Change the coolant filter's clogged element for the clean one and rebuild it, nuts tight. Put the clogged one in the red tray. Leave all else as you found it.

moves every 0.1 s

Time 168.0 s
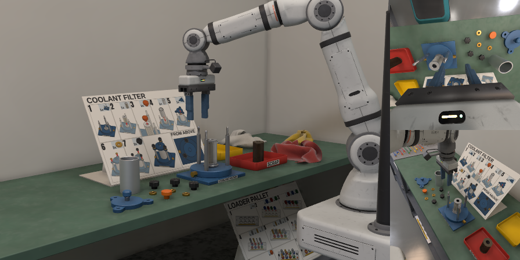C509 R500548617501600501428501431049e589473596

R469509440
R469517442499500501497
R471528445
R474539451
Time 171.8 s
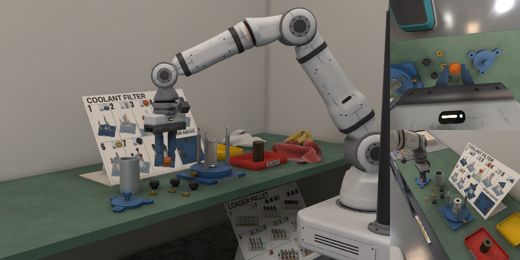C509 R479568579500600500427500432028e568482585

R503442507
R506457511
R508473515
R514488526
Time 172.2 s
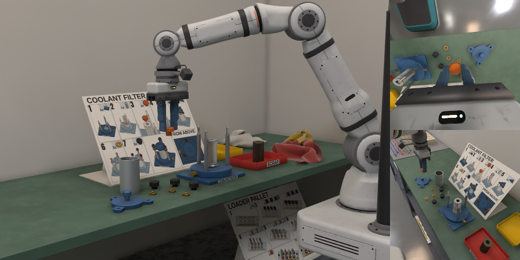C509 R482549584500600500427500432028e574479587

R519495536500499500500
R525499546
R529500553500500500500
R530500556
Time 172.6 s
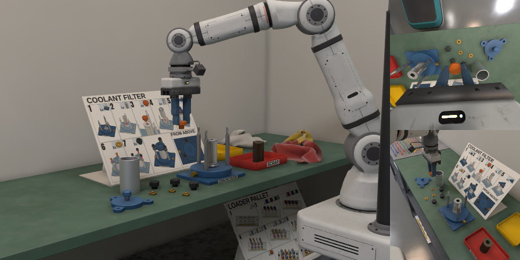C509 R491548601500600500428500431028e583475593

R530500556
R530500556
R530500555
R527500550
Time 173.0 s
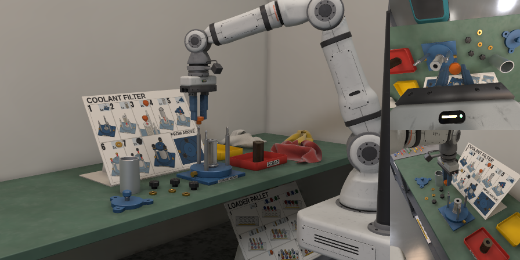C509 R504548624500600499427499431028e591472598

R523503543
R517516531
R511529521
R506533510
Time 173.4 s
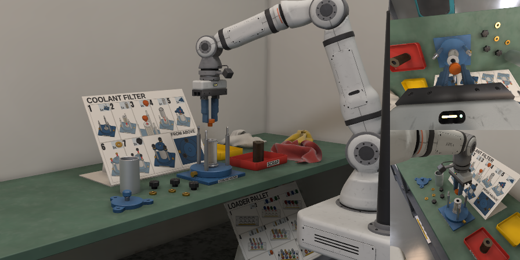C509 R512554638500600500427500431028e593472601

R502526504
R501514500
hold
R500500500
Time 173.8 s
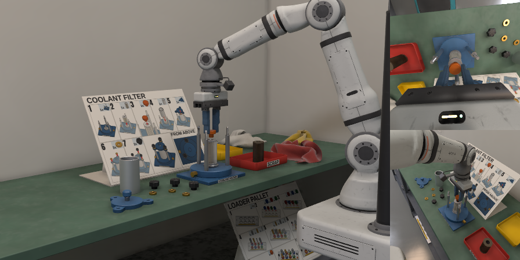C509 R512562638500600500428500431028e592472602

hold
R500500500
R500502500
R499504500
R499505500
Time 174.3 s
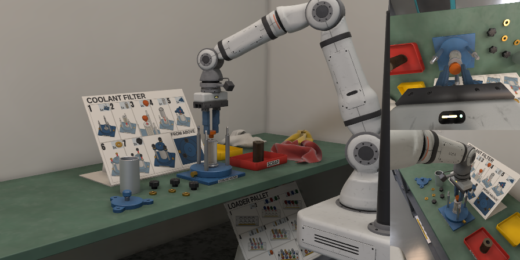C509 R512562639500600500428500431028e592472602

R500505500
R500505499
R500505500
R500505500
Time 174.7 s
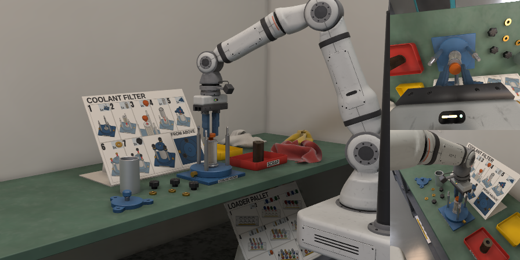C509 R512565638500600500428500431028e591473603

R501505500
R500505500
R500504500
hold
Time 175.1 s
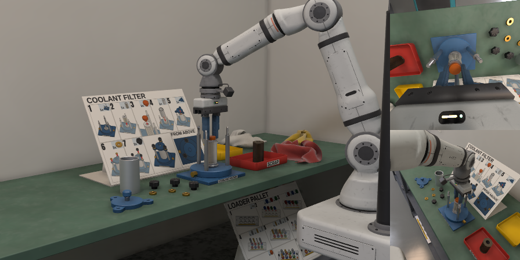C509 R512567639500600500428500431028e590473603

R500501500
R500501500
hold
R500501500500500500512
hold
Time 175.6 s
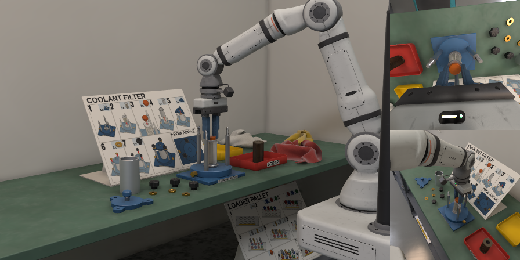C509 R512567639500600500428500431032e590473603

hold
hold
R500498500
R500492500
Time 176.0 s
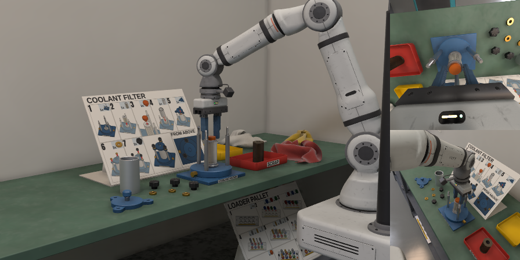C509 R512567639500600500428500431040e590473603

R500485500
R499479499
R496478497500500500505
R484479489
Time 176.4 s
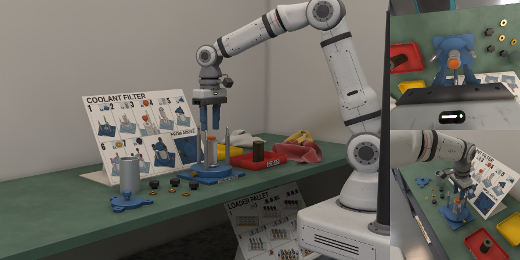C509 R511558638500600500427500431042e592472602

R470482478500500500511
R457489469
R450495464500500500505
R447499462
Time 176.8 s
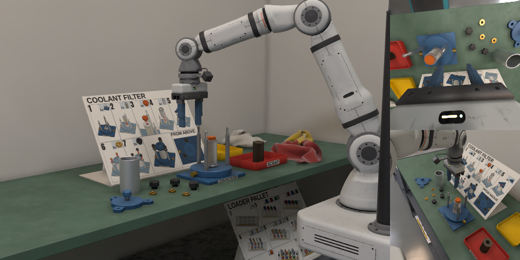C509 R493554625500600500427500431056e582476601

R446500462500500500505
R447502462
R447504462499500501505
R448508462
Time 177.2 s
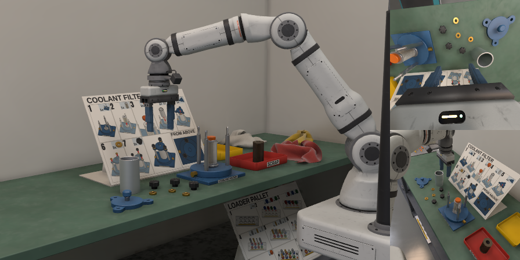C509 R471555610500600500427500431066e565485598

R449513463500500501505
R454523467
R462531473
R476532484
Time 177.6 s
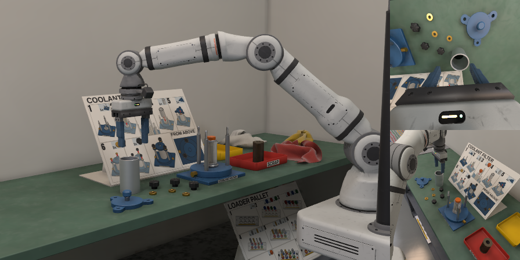C509 R454565597500600501427501431071e548499593

R489526493
R497514498
R500505499499500500503
R500500500
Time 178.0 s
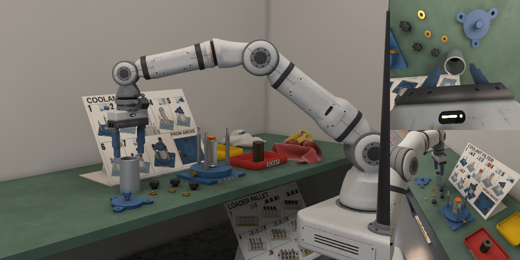C509 R452570596500600500427500431071e544503592

R501499501500500500500
R501499501
hold
hold
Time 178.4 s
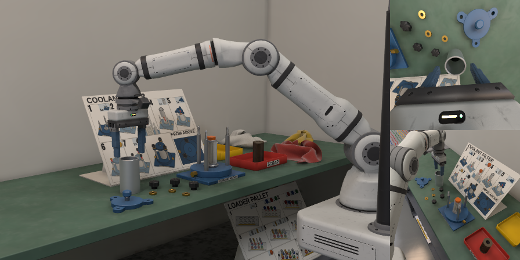C509 R452570597500600500427500431074e545503592

R499507500500500500497
R499514499
R500521499
R501521500
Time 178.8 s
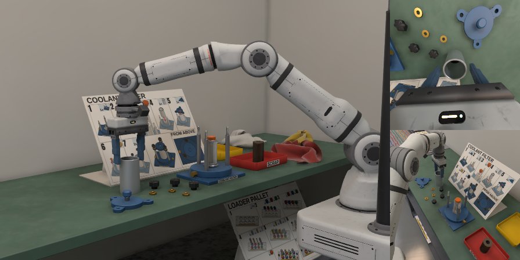C509 R452576596500600500427500431071e544504592

R501517500
R500512500
R500507500
hold
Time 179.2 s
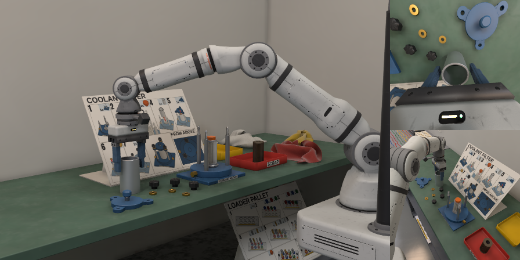C509 R452581596500600500427500431071e543504592

R500500500
R500499500500500500476
hold
hold
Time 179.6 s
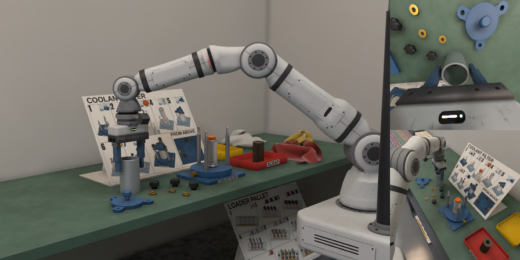C509 R452581596500600500427500431063e543504592

hold
hold
hold
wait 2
R500489500
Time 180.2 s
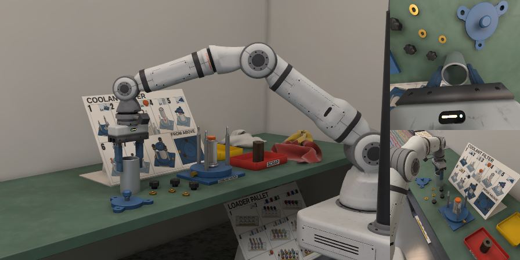C509 R452581596500600500427500431057e543504592

R501476500
R502457502
R505444504
R511436508
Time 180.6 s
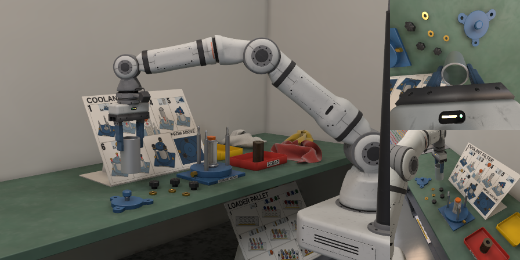C509 R453563597500600500427500431057e546501593

R517436512
R526440519
R533447524
R542457530
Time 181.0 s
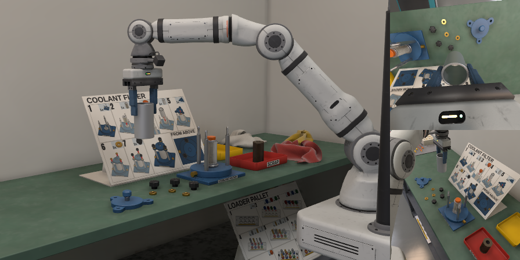C509 R465539606500600500427500431057e555492595

R547466534
R552478537
R554486538
R555493539
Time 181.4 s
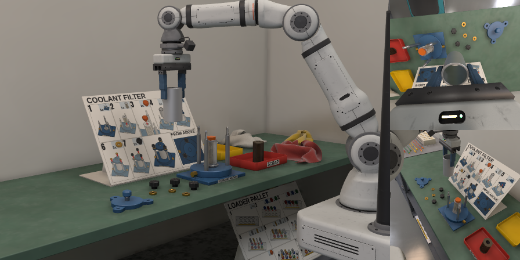C509 R486531620500600500427500431057e574479599

R555497539
R553500538
R549503535
R538517527
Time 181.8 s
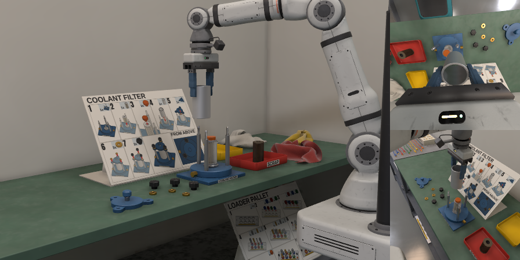C509 R507532635500600500427500431057e592472600

R526531519
R513535510
R506528504
R502515500
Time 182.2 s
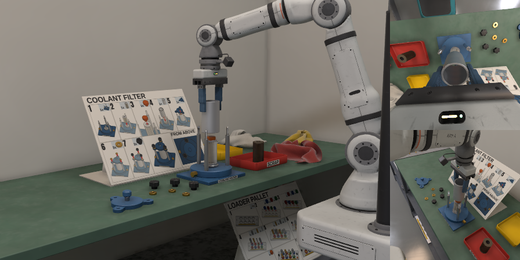C509 R512545639501600500427500431057e595471601

hold
hold
R500499500
R500501500
R500509500
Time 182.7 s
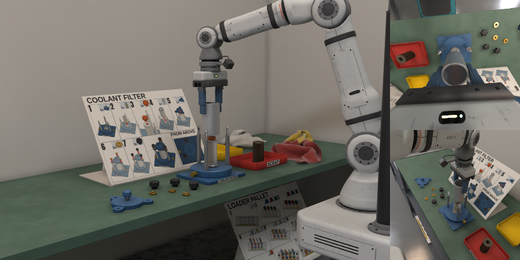C509 R512546639500600500427500431057e595471601

R500519499500500501500
R500529499
R500533499
R500535500
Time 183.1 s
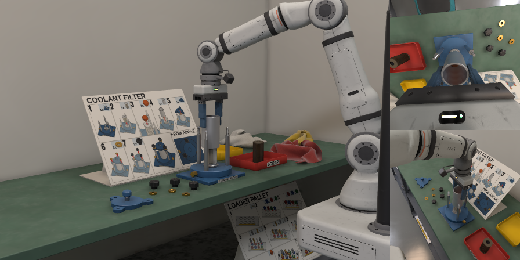C509 R512558638500600500427500431057e593472602

R500533500
R501528500
R501521500
R501514500
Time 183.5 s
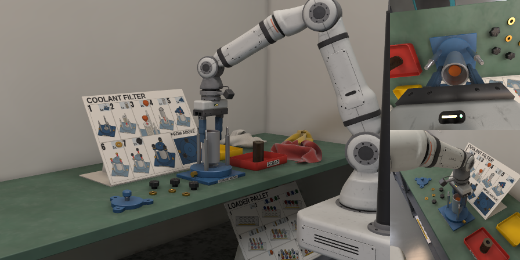C509 R512569638500600500428500431057e590473603

R501509500
R500507500
R500507500
hold
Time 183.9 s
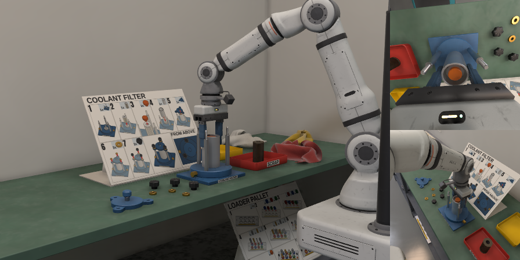C509 R512572638500600500428500431057e589474604

hold
hold
R500501499500500500513
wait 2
R500501500
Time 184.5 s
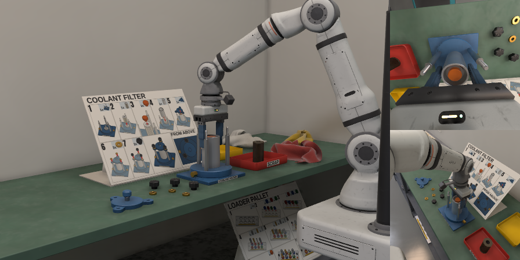C509 R512573638500600500428500431067e588474604

hold
hold
R500495500
R500486500
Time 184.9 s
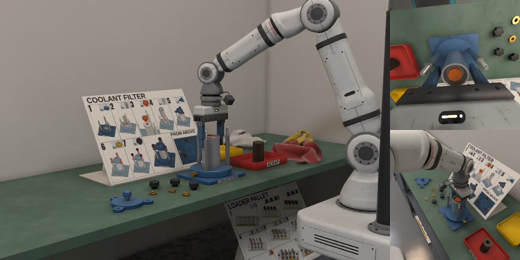C509 R512572638500600500428500431070e589474604

R500478500
R500473500
R500471500
R499471499
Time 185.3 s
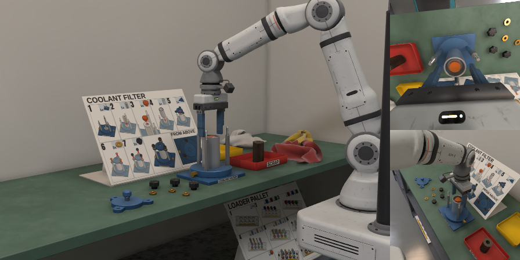C509 R512562638499600500427500431070e592472602

R494471492500500500497
R484470481
R474474467500500499494
R466483457
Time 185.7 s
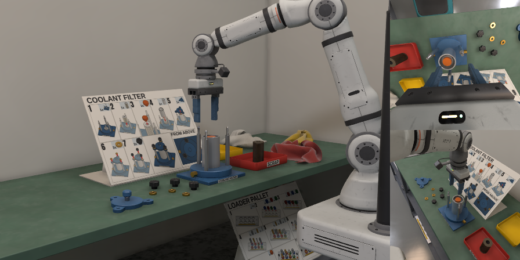C509 R506550631500600500427500431064e592472600

R461492451500500500496
R460497449
R461499448499500500497
R460500448
